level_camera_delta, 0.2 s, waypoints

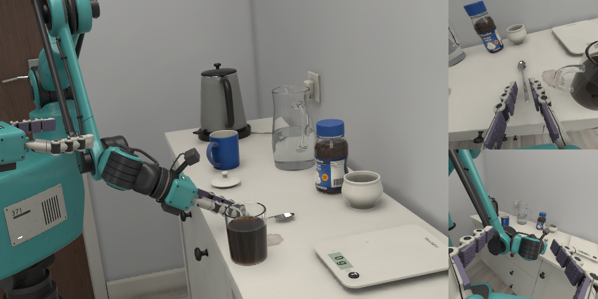R -300 243 995, 68 13 72, 71 12 -69, 116. L -17 466 1088, 83 51 23, 27 0 -96, 28. Camera 1307, -3 29 96, 100 9 0

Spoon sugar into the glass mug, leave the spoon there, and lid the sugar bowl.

R500500500500500500500 L510520502500500500493
